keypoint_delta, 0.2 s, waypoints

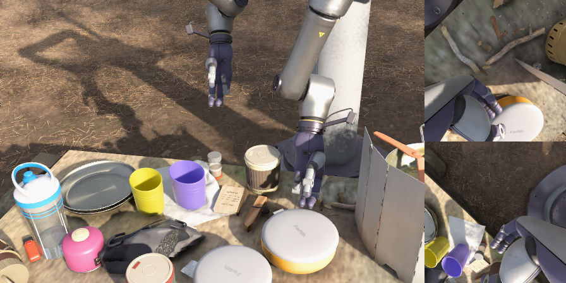R -40 557 1138, -11 25 -96, 4 97 25, 50, tips 17 19 136, 26 85 138, 6 85 138, -11 31 88. L 159 655 793, -32 23 -92, -7 -97 -21, 19, tips 16 -34 136, 24 -69 138, 6 -69 137, -11 -31 88. Camera 735, -4 53 85, 100 8 0

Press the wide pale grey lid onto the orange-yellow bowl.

R501500499499496500499505502t500500500i500500500m500500500r500500499 L499475500502500500501490497t500498500i500504500m500504500r500500500
